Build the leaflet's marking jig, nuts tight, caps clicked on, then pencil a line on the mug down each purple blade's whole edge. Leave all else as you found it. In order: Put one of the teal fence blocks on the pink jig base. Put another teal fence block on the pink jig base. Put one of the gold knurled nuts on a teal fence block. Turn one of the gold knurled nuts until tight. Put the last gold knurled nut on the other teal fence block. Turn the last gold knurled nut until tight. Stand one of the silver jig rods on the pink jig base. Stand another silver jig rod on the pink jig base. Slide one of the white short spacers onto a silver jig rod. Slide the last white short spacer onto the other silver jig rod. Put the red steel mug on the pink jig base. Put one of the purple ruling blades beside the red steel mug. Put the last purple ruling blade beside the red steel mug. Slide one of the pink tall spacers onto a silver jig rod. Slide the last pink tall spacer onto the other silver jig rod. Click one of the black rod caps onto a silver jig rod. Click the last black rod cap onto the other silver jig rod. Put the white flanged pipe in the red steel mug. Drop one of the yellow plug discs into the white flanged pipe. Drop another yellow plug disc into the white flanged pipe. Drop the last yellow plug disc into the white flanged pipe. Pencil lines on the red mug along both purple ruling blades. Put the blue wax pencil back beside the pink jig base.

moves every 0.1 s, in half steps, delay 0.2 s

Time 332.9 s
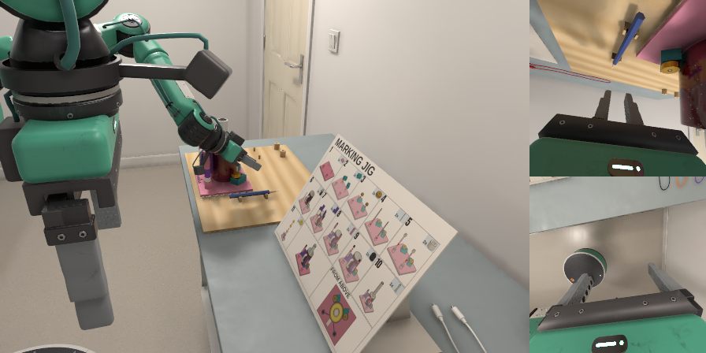C526 R468552311499600500527500404110e386510269 L498623501575560527467499594025e403539544

L500538500
L496524499
hold
L497502503
hold
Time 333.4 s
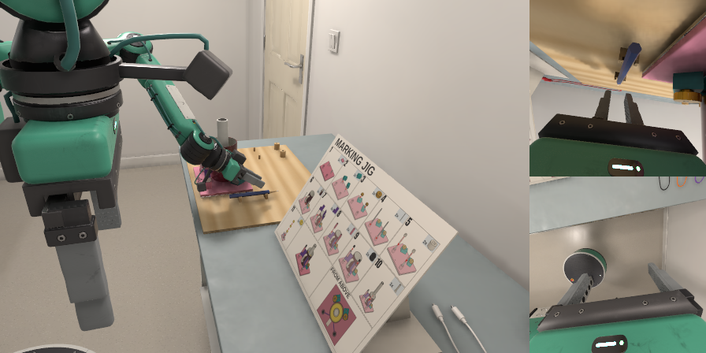C526 R468552311499600500527501404110e386511269 L499632500579558521474500597025e403548545

hold
L497514501
L497530503
L497538503500502500500
L497534501
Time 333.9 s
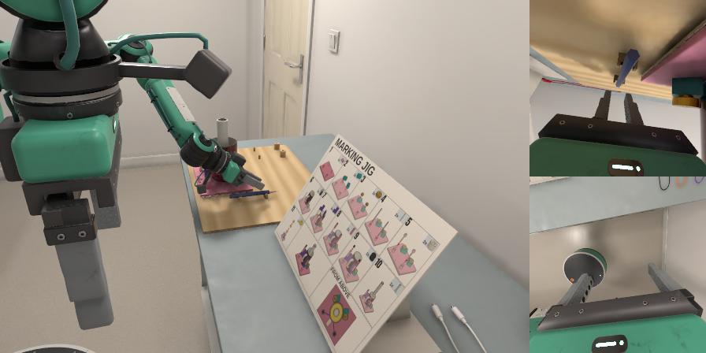C526 R468552311499600500527500404110e386511269 L499636501579558521474500597025e403551545

L496524500
L496512500
hold
L498502499
L498500499500500500475
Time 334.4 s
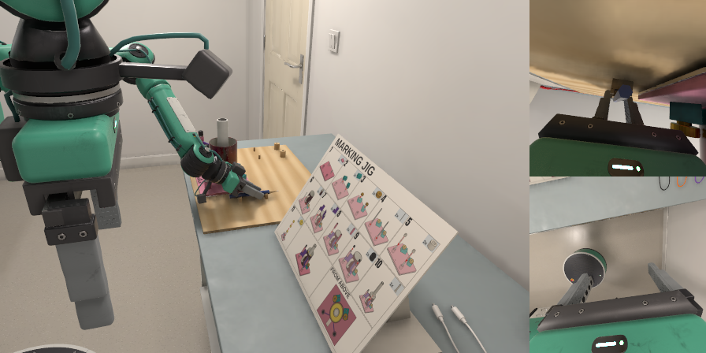C526 R468552311499600500527500404110e386511269 L499642501579558521475500597025e403555544

L497498501
hold
hold
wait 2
L497474501
L497448501
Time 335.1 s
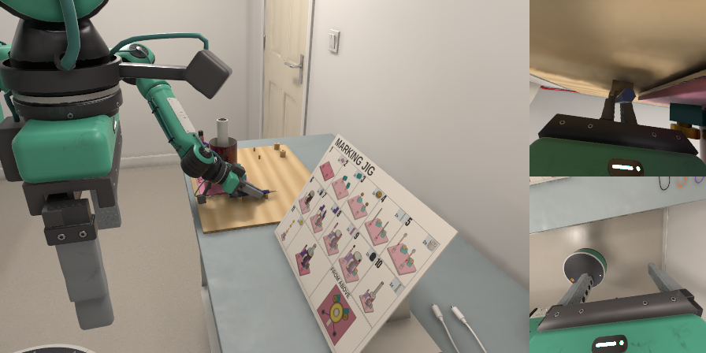C526 R468552311499600500527500404110e386511269 L499642501579558521475500597011e403555544

Re506498502 L497422501e495446507
L497406501e490434509
L497406501e488436508
L493418502
L476438506501496498500
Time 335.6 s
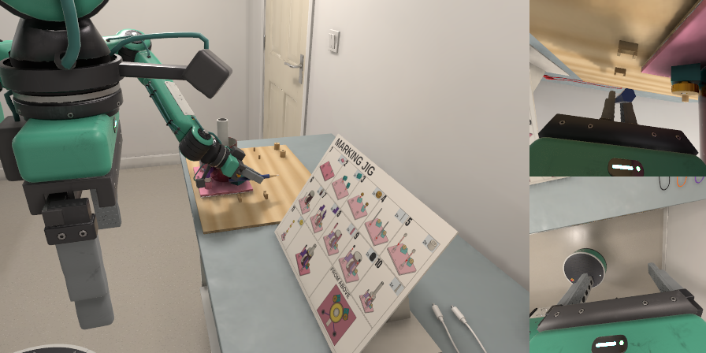C526 R468552311499600500527500404110e386511269 L499624501579558521475500597011e401541547

L452454514501492498500
L422460520501490496500
L402460523502486494500
L393462524502484494500e449480538
L395462524502486494500e452480531
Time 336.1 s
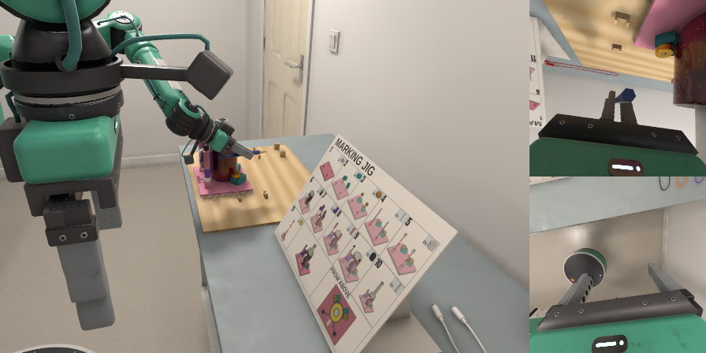C526 R468552311499600500527501404110e387511269 L486609503578556526469499595011e391533555

L408468523501488496500
L425476519501488496500
L441486514501490498500
L455494511501492498500
L460502510501494498500
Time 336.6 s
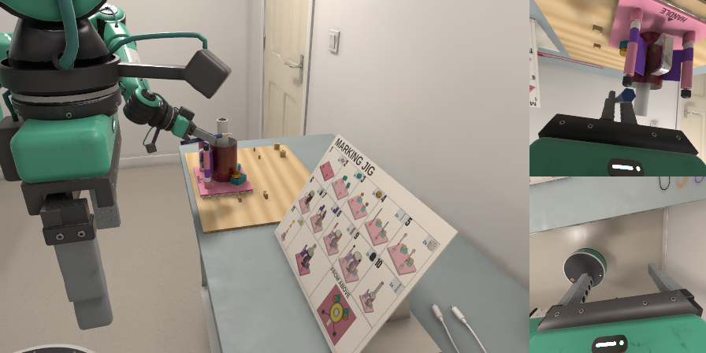C526 R468552311499600500527501404110e387511269 L461601508577553536458500591011e379530562

L457512512501494498500e484528513
L453534512501494498500e485552516
L453554512501494498500e494556511
L471560508501496498500e506550502
L488554504e506548500
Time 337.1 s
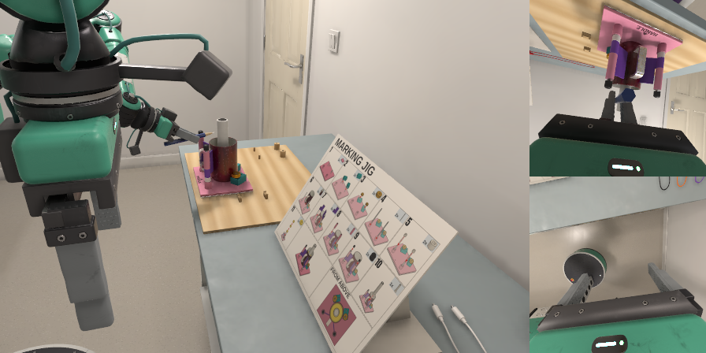C526 R468552311499600500527501404110e387511269 L449606511576551541453500588011e375539566

L496538500e502542501
L497522501e497534501
L497508501
hold
hold
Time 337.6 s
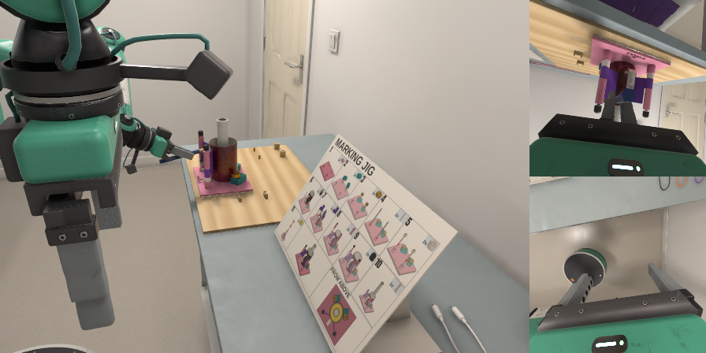C526 R468552311499600500527500404110e387511269 L447617512575551542452500588011e375548567

hold
L505500504
L510502508
L510502508
L508500507
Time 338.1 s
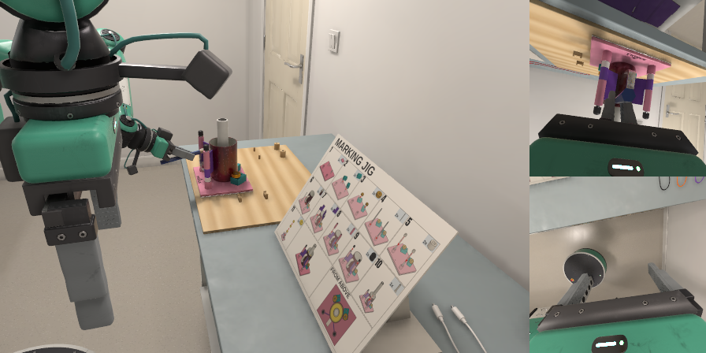C526 R468552311499600500527500404110e387511269 L448617512575551542452500588011e375548567

L502500505
L499502502
L499508502
L501510503
L501512503
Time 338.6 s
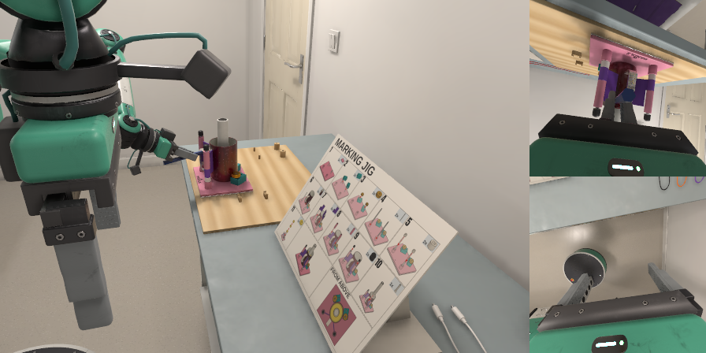C526 R468552311499600500527500404110e387511269 L449618513576551541452500588011e375549567

L499514502
L499514504
L499512504
L499512504
L499514504
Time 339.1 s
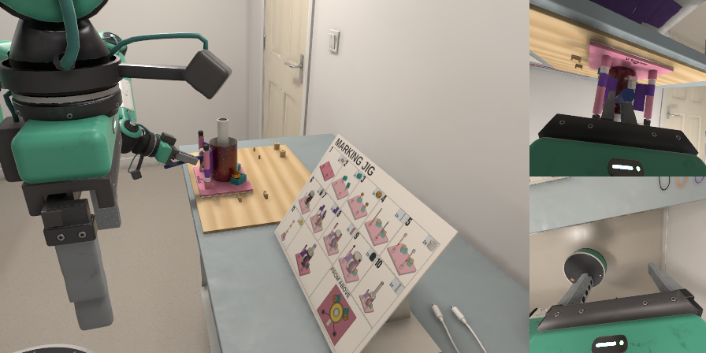C526 R468552311499600500527500404110e387511269 L450621513576551541452500588011e376551566

L500514504
L501514503
L499514502
L499514504
L500514504
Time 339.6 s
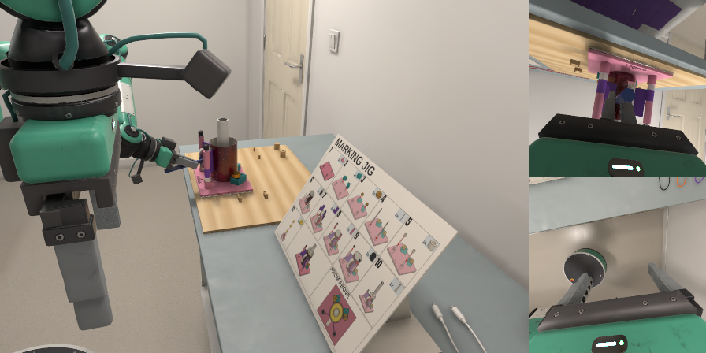C526 R468552311499600500527500404110e387511269 L449625513576551541452500588011e377553566

L500514504
L500514504
L500514504
L500514504
L501512503
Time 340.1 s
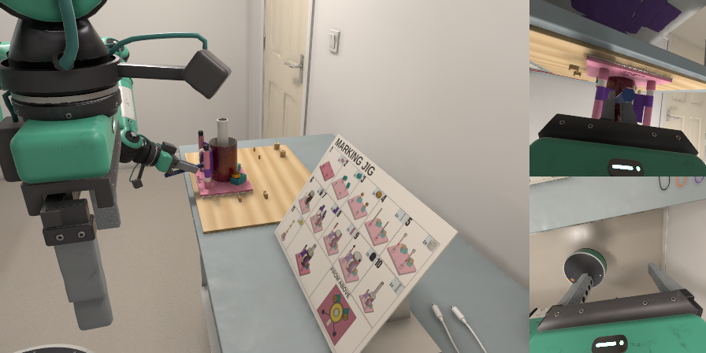C526 R468552311499600500527500404110e387511269 L449628513576551541452500588011e377555565

L501512503
L500514504
L500514504
L500514504
L500514504e496522499
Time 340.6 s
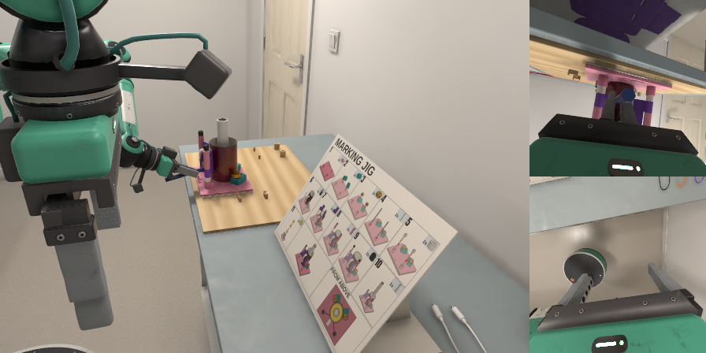C526 R468552311499600500527500404110e387511269 L449632513576551541452500588011e378557565

L500514504e491528501
L500514506
L500512506
hold
hold
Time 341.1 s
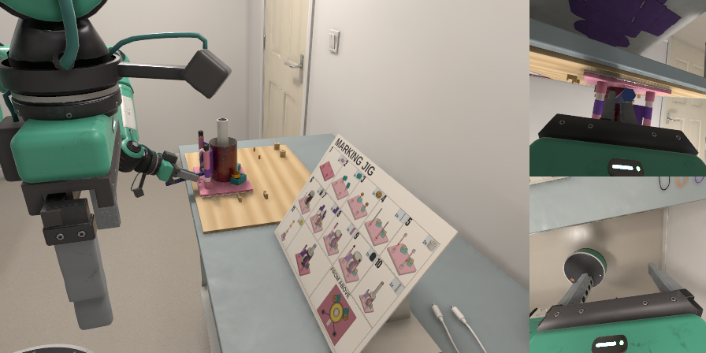C526 R468551311499600500527500404110e387511269 L449635513576551541452500588011e377561565

hold
L490496498
L481488493
L486468492
L493448497
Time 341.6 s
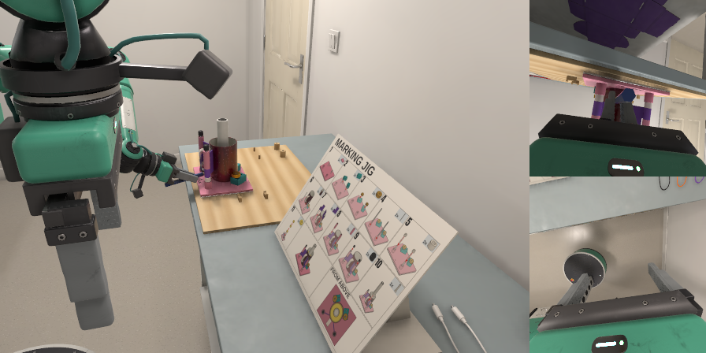C526 R468552311499600500527500404110e387511269 L448634512575551541452500588011e377562565

L496432499
L497426501
L497436503e492460505
L496452505500504500500e484468509
L490472520500516500500e445476526
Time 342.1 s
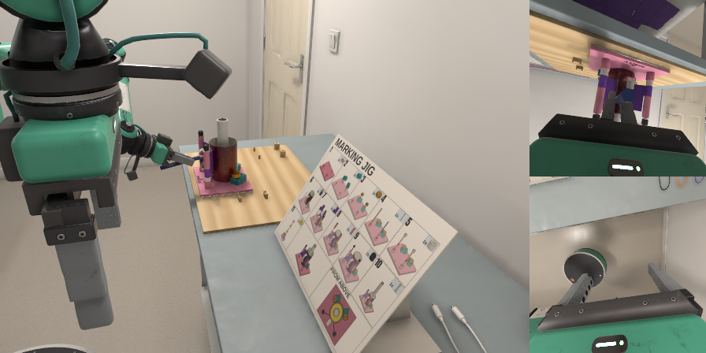C526 R468551311499600500527500404110e387511269 L447618511576551541452500588011e373553568

L484488537501528498500
L480498552501540498500
L479506561500548500500e332504543
L484510554498544499500e352508525
L490510543498534499500e398506509
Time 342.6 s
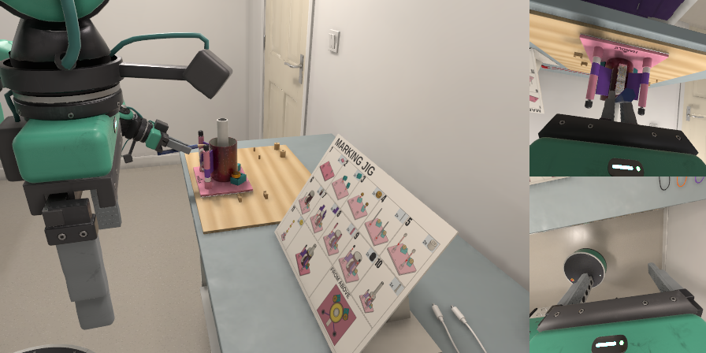C526 R468551311499600500527500404110e387511269 L444615521584551518479500598011e344549577

L496508528500522500500e441504503
L496504516500514500500e466504500
L497500507e483504500
L498500506500502500500e492508499
hold
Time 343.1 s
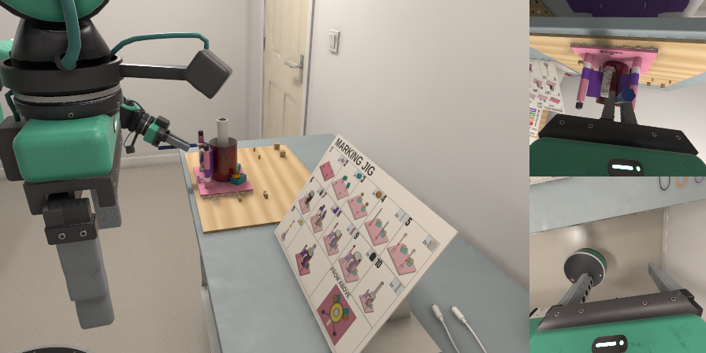C526 R468552311499600500527500404110e387511269 L442617528586550501499501600011e327550579

hold
L498498499
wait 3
L498498499
hold
hold
L505500498
L510500495
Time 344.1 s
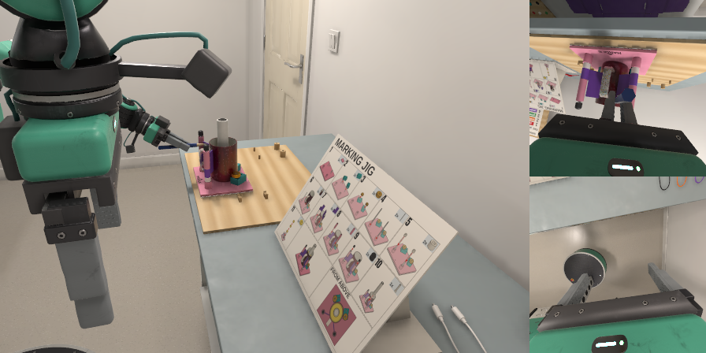C526 R468551311499600500527500404110e387511269 L442617528586550501499501600011e327551579

L511500498
L509498499
L504500500
L499502502
L499506502
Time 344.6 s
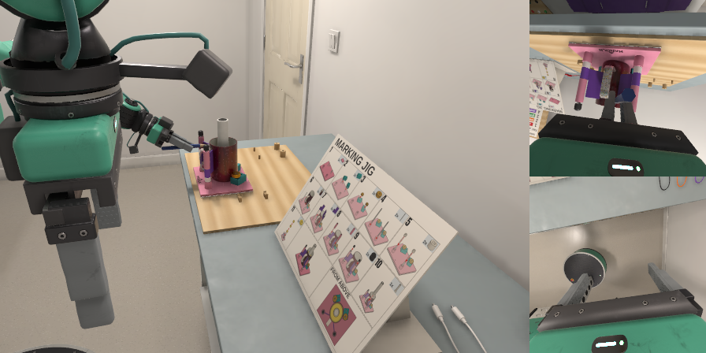C526 R468551311499600500527500404110e387511269 L445617528586550501499501600011e330551579

L502510501
L500512500
L500512500
L500512500
L500512500
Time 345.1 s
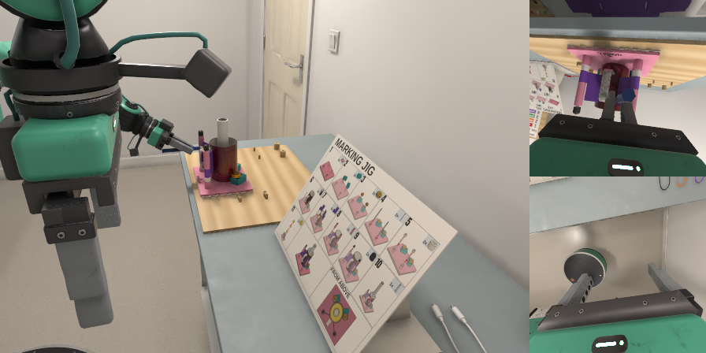C526 R468551311499600500527500404110e387511269 L445620528586550501499501600011e331552578

L500512500
L501512498
L501512498
L500512500
L500512500
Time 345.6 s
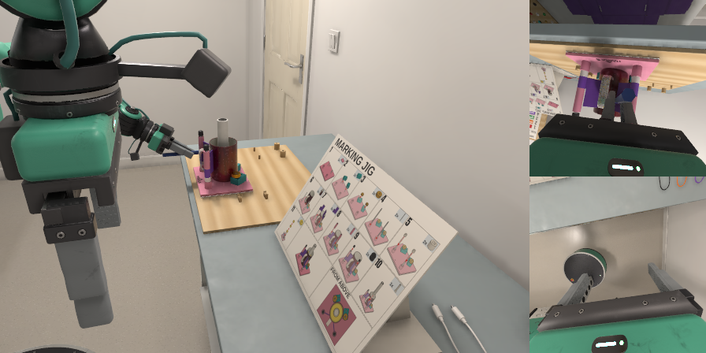C526 R468551311499600500527500404110e387511269 L445623528586550501498501600011e332553578

L501512498
L501512498
L501512498
L500512500
L500512500
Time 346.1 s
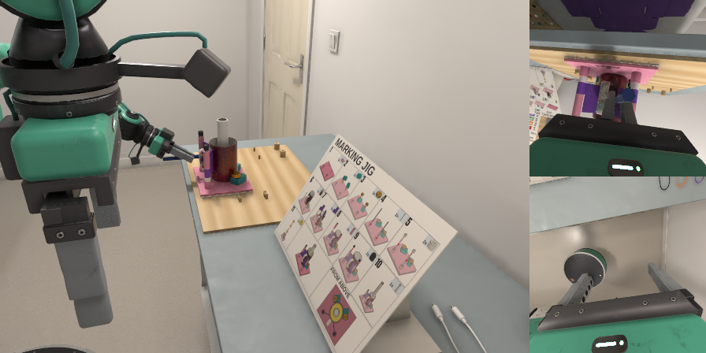C526 R468551311499600500527500404110e387511269 L445627528586550501498501600011e333555578

L500512500
L500512500
L501512498
L501512498
L501512498
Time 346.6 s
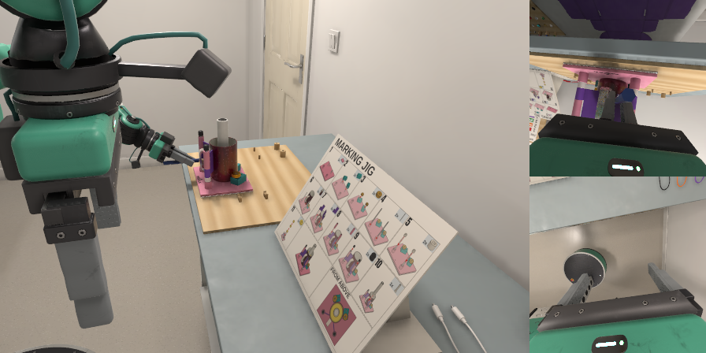C526 R468551311499600500527500404110e387511269 L445630528586550501498501600011e334556578

L500514500
L500512500
L501512498
L501512498
L502510501
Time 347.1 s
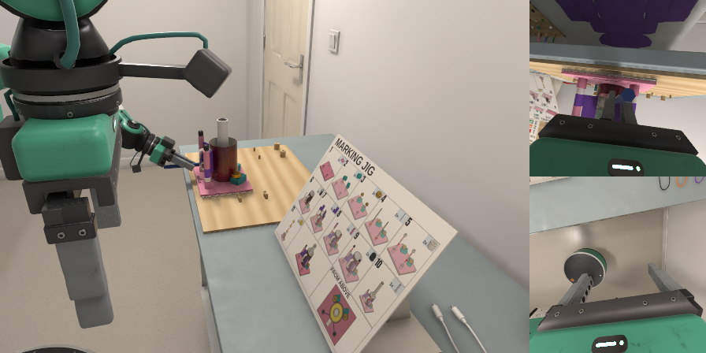C526 R468551311499600500527500404110e387511269 L445634528586550501499501600011e336558578

L502506501
hold
hold
hold
L488494498
L480484497
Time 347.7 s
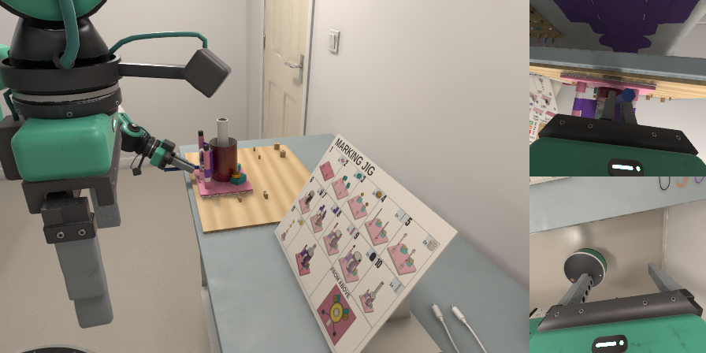C526 R468551311499600500527500404110e387511269 L445636528586550501499501600011e336559578

L484460498
L492436499
L496412500e473462503
L498396499
L502400494500498500500
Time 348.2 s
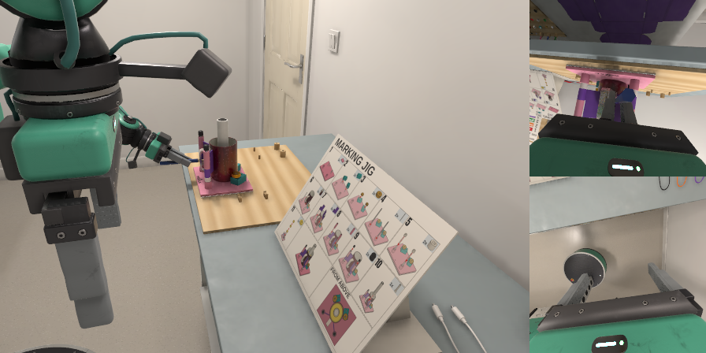C526 R468551311499600500527500404110e387511269 L442625528586551501499501600011e329553578

L509412486
L525418467501496503500
L542426450501492503500
L559452439501490503500
L572480435499490502500e640468476
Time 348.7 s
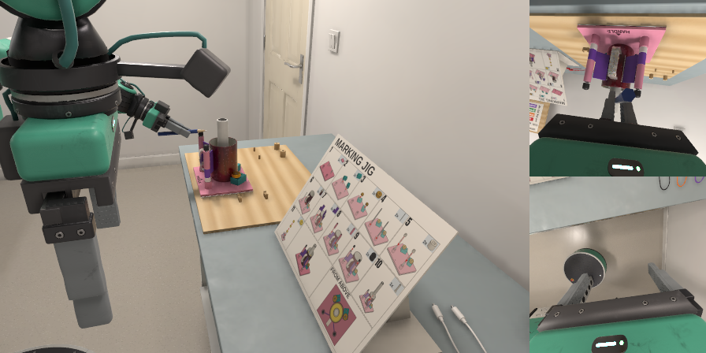C526 R468551311499600500527500404110e387511269 L446600523586552503496500600011e334545578

L582510435499488504500e651482463
L589532440500488504500e648498453
L592544449499488504500
L592542460499488502500
L585540472499490502500
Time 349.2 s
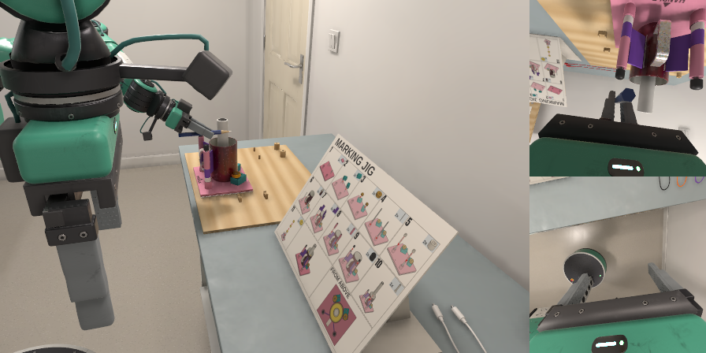C526 R468551311499600500527500404110e387510269 L469601506583555512486499599011e373542568

L575534481499492502500
L557530490499494502500
L542526497499496502500
L529522502
L523524502500498500500
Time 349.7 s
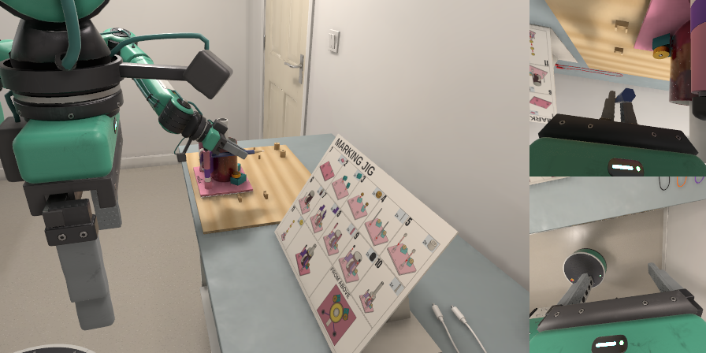C526 R468552311499600500527500404110e386511269 L490612500580557519477499597011e391547556

L527536502500496500500
L533550502500496500500
L523568502e524536475
L506576502
L496568500
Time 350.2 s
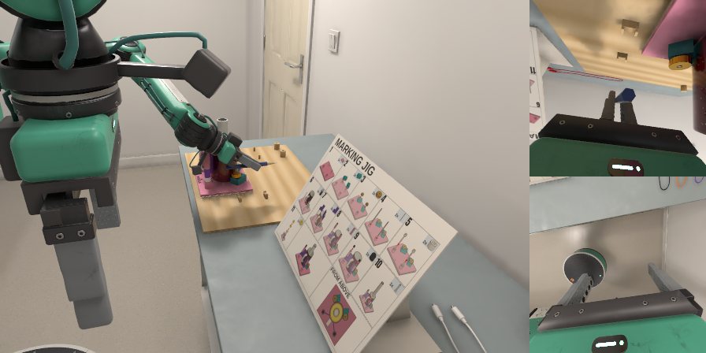C526 R468552311499600500527500404110e387511269 L499623500579558521475499597011e398554550

L495556502
L497538503
L497522501
hold
hold
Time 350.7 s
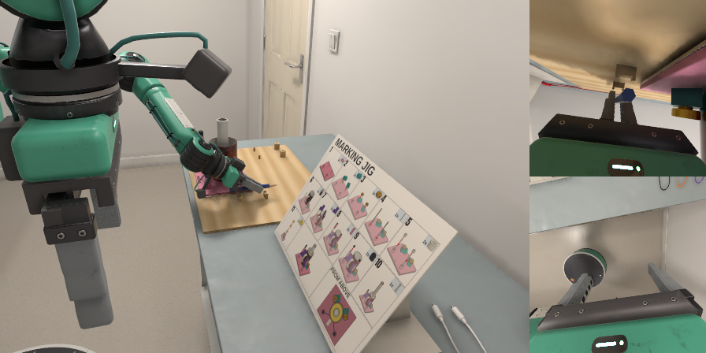C526 R468552311499600500527500404110e386511269 L499638500579558521475499597011e399563548

L497498501
hold
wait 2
L497506501
L497512501497498501500
L497512501
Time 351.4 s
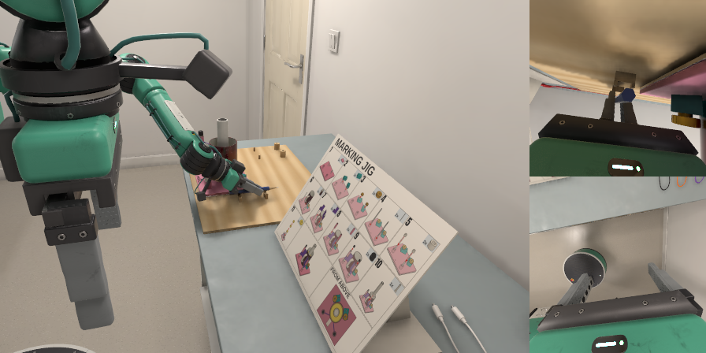C526 R468552311499600500527500404110e387511269 L499639500579557521475499597011e399564548

L497508501500500500500
hold
hold
hold
hold
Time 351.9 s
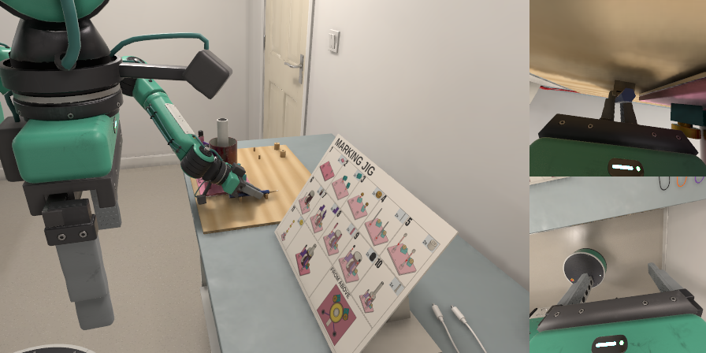C526 R468552311499600500527500404110e386511269 L499642500579558521474500597011e399565547

hold
L499498504
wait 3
L497498501500500500514
hold
hold
